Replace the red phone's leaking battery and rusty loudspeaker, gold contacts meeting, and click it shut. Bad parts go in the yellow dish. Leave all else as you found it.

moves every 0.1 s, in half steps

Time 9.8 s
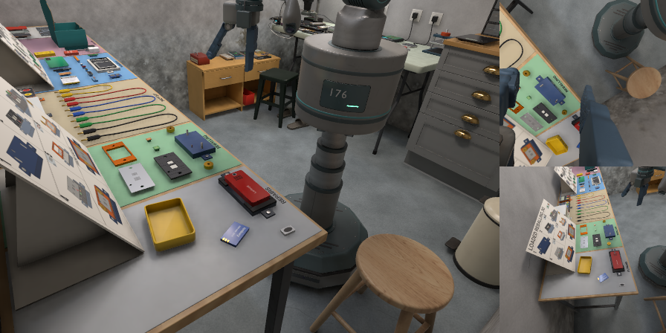C534 R504561459500600500596500471090e554423494

R502498501
B504497500
B513490500
B522483500
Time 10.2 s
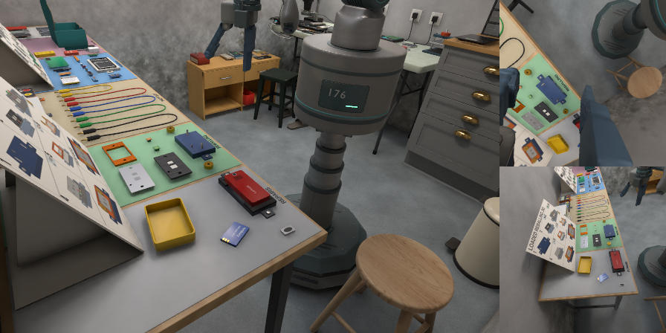C534 R501561458499600500596501471090e551423492

B523483500
B514489500
R507494505
hold
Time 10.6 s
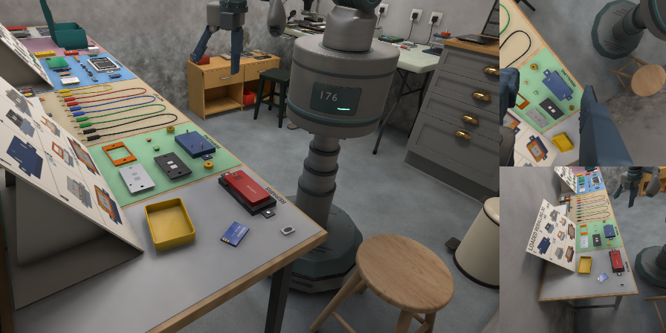C534 R495561454500600500596500471090e545423488

hold
hold
hold
hold
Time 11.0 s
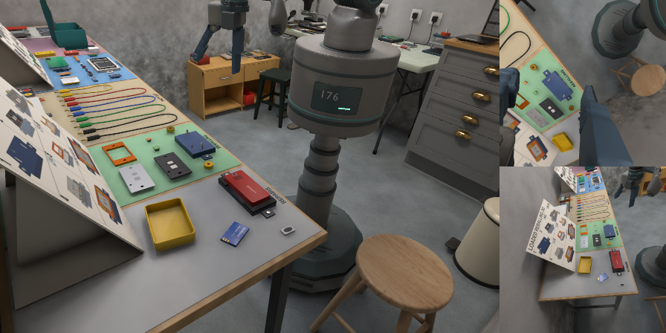C534 R495561454500600500596500471090e545423488

hold
R503502493496496498500
R504508480494492498500
R506520461486484496500
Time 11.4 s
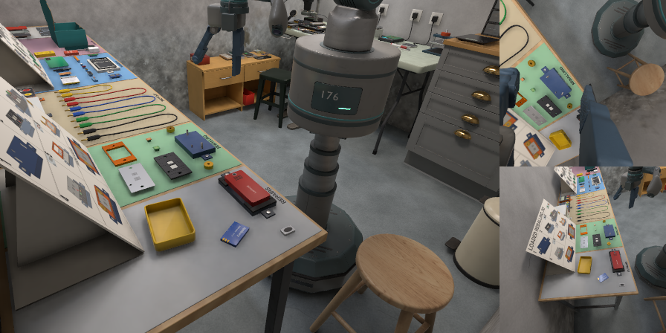C534 R495563451501600497597498475090e544424487

R512530442481476494500
R514540423473468492500
R516546409469462491500
R516548404465458489500
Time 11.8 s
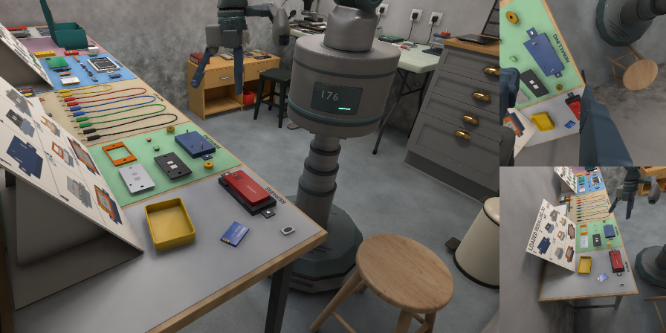C534 R498571435509598481600490499090e538430481

R518550403465458489500
R516550402465458489500
R519548401465460489500
R518548403464460488500
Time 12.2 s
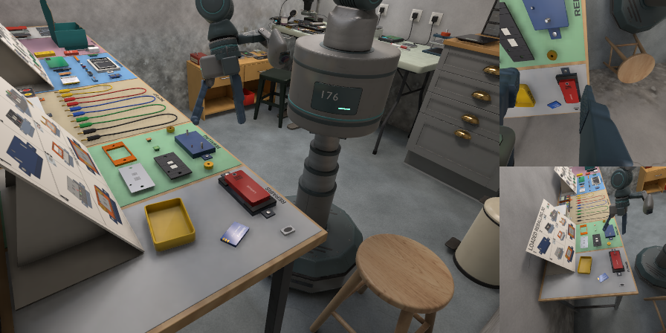C534 R500581418523591467595486527090e527442471

R519546406464460488500
R515542415467464490500
R513534429473470492500
R511522450481480494500
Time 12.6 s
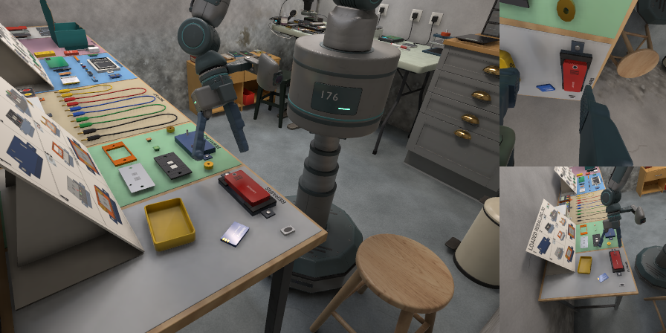C534 R503590400539581456584488552090e519458462

R508512471486488496500
R506504487
R503500497497498501500
hold
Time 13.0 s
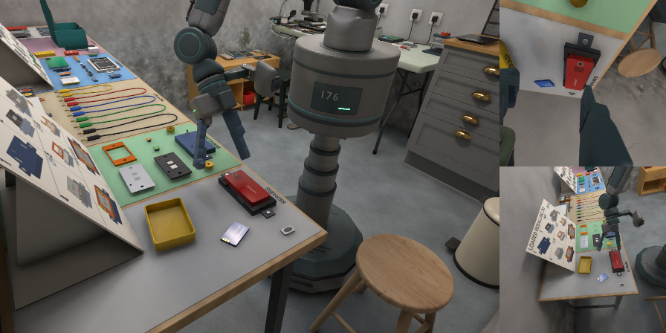C534 R504592396543578454581490558090e517462460

R502496501500500500500
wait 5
R503496503
hold
R504496502
R504496502
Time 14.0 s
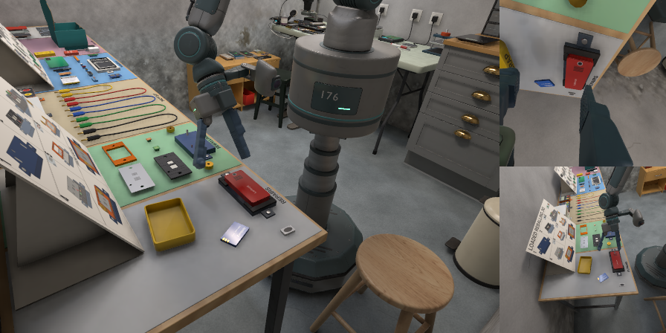C534 R504591396543578454581490558090e517462460

hold
hold
R508502497500500500494
R517510490500500500476
R535522480500498500500
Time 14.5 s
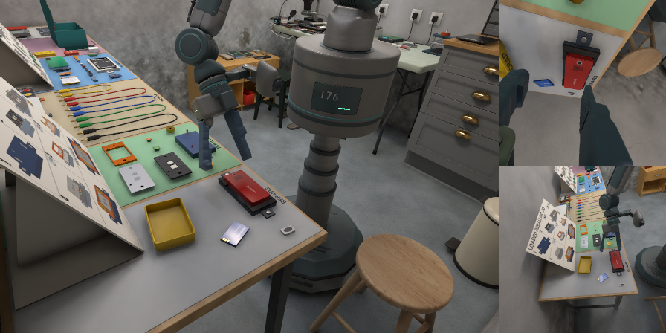C534 R505592396543578454581489558069e518462459

R547532472500498500489
R547538472500498500500
R535538476
R517530486
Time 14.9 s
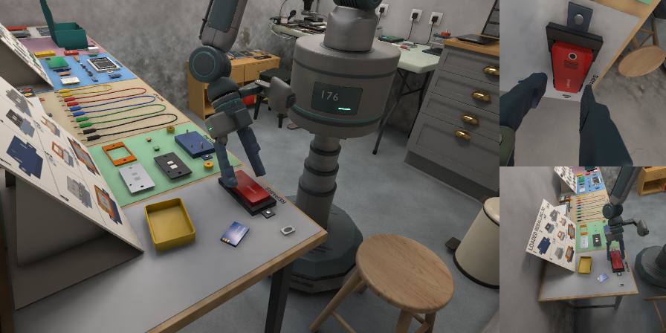C534 R513600390544578455580489559058e520467453

R504516491
R499506497
hold
hold
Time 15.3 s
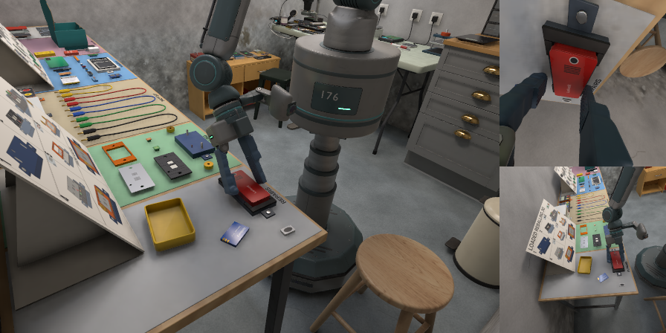C534 R514603389544578455580489559058e520470451

R502496501499500502482
hold
hold
hold
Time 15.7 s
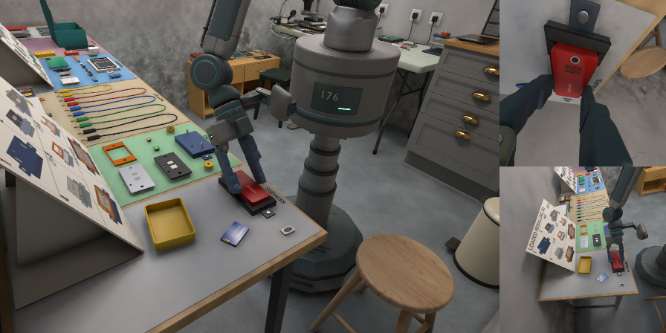C534 R513602388543578455580490559048e520470451

hold
hold
hold
R505498504500500500490
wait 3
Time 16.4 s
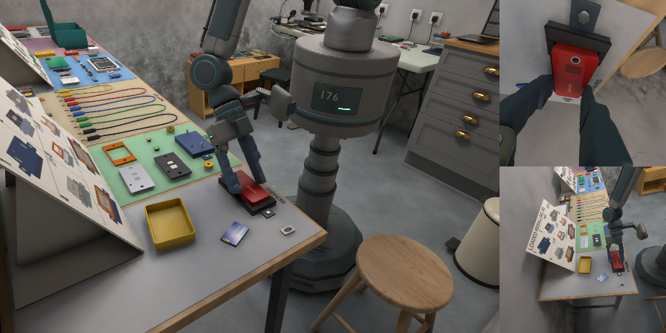C534 R513602388543578455580490559047e520469451

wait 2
R505490504
R505482504
R503472503
R502470501
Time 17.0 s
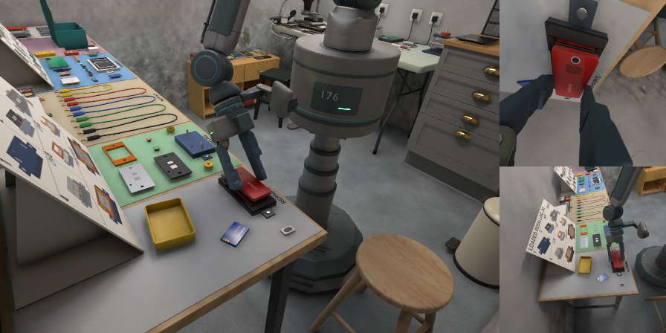C534 R514600389543578455580490559047e520467452

R503470499
R502472501
hold
R502492501
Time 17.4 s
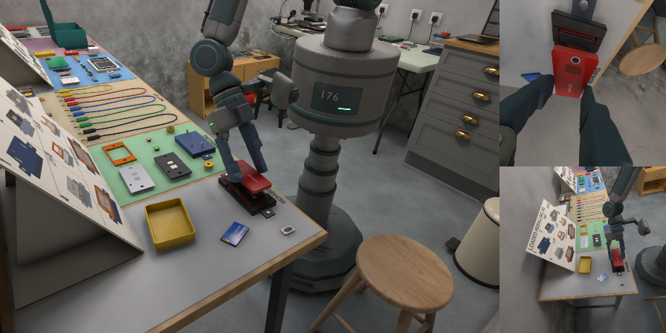C534 R514595389543578455580490559047e522464453

hold
hold
hold
R501490498504502500500
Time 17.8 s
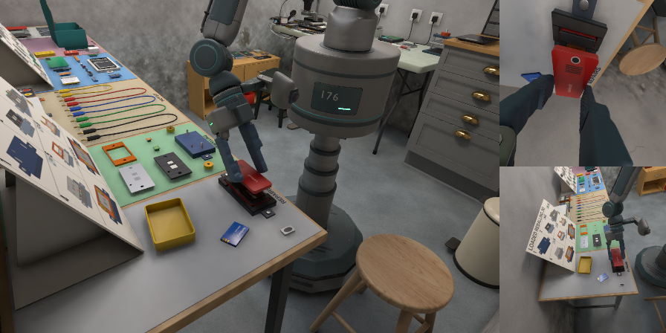C534 R514595389543578455580490559047e522464453

R499486493509504500500
R495488482519510502500
R493494475528514501500
R490498463536522503500
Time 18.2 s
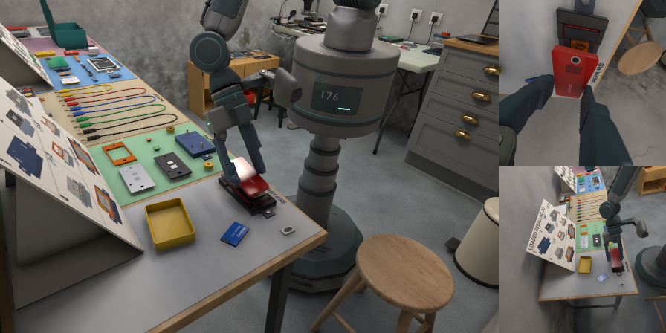C534 R512593385540584464584481550047e525463451

R486502457541528505500
R481504448544536510500
R481504444543542517500
R478502440537548525500
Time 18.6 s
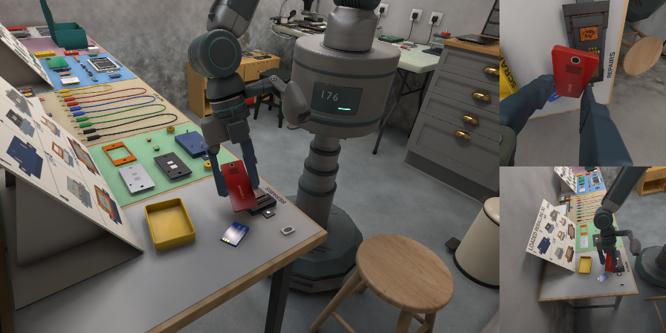C534 R508595374527595482595477521047e531467443

R479500438530550531500
R477502438521552533500
R475502437511554535500
R474502434500554535500
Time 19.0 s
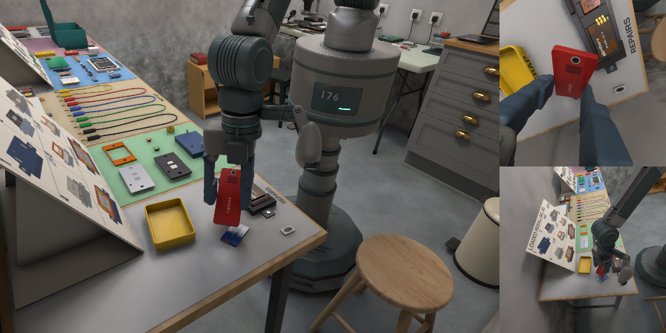C534 R503595361500600491598499483047e539473434

R475498432491554535500
R478500431481552533500
R476498431474552530500
R478498429465548526500
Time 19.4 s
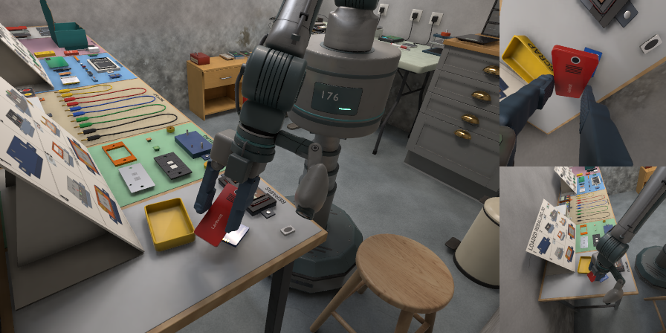C534 R497595347474595483584514448047e546478429

R477498429458546521500
R479498432454540515500
R480500437453536508500
R483504444456528505500
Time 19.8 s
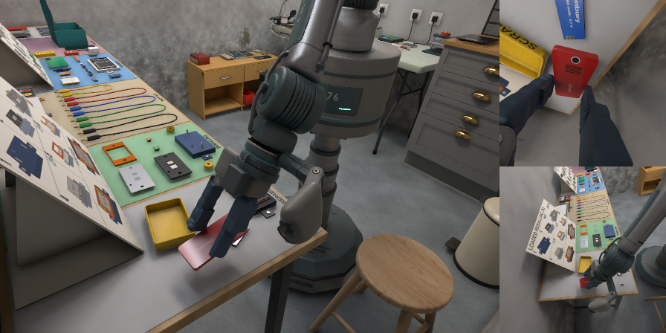C534 R493595332459584465566501425047e549482426

R488514453462522501500
R493536471474514500500
R497556488486508498500
R498552499
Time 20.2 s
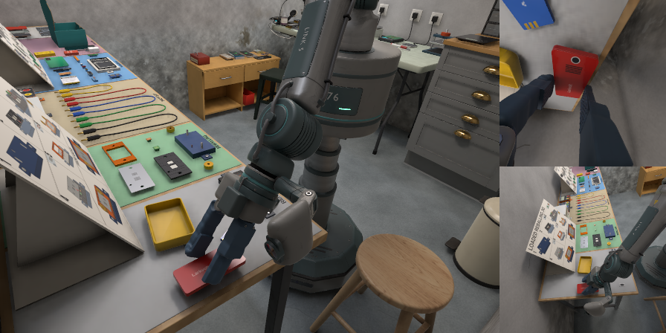C534 R492604326456578456559489420047e548491424

R498532504
R500510504
R502502505500500500510
R504500506500500500508
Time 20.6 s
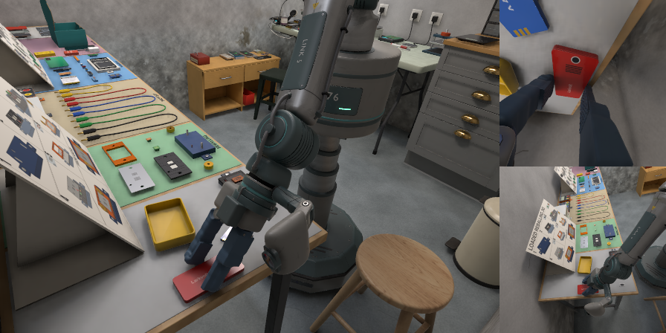C534 R491606326456578456559488420048e548495423

hold
hold
hold
hold
R503488503
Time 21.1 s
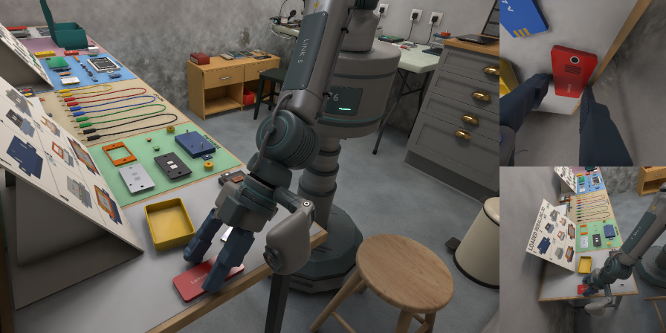C534 R491606326456578456559489420055e548495423

R505472504
R509456515508494501500
R512452532518486504500
R517468547530478506500
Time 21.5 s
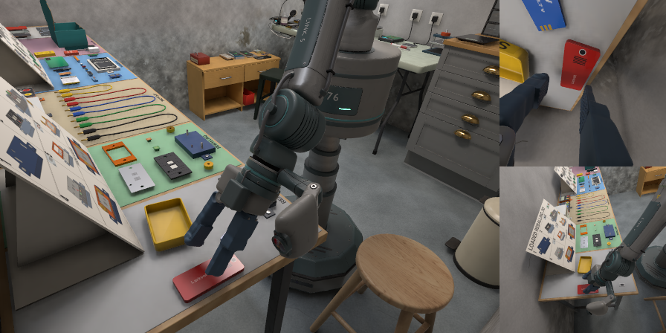C534 R493599330457581459564496423055e549488424

R519486556536474507500
R525500568541466505500
R527500573545458502500
R528500580545452496500
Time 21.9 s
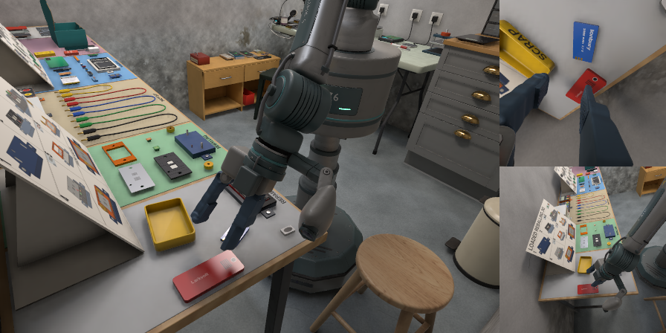C534 R497599341461588472579516440055e550480426

R530500581545450491500
R531500579541448487500
R532500577538446484500
R530500576531444479500
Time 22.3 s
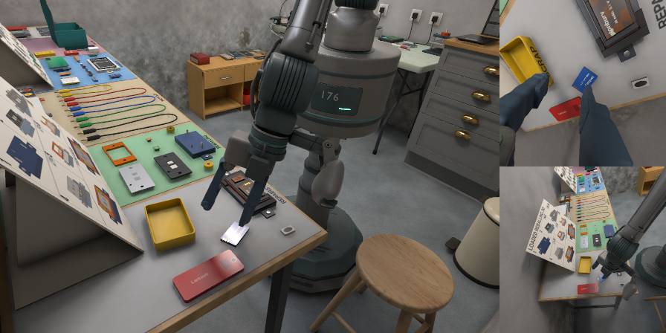C534 R504599358477597488596520483055e548473430

R530500576526444474500
R529498574518442473500
R530498572513442471493
R531498570506442470500
